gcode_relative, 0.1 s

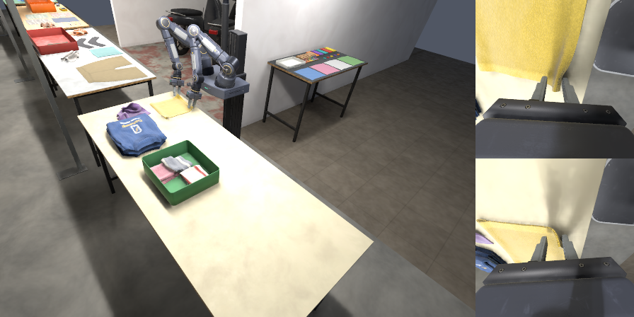R 355 -114 32, 29 34 -89, -95 0 -31, 30. L 355 111 31, 31 0 -95, -95 0 -31, 30. Base. Camera 1264 1683 1045, -52 -56 -64, -77 63 8

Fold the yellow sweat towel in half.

T1 G91 G1 X0.7 Y0.1 Z0.3
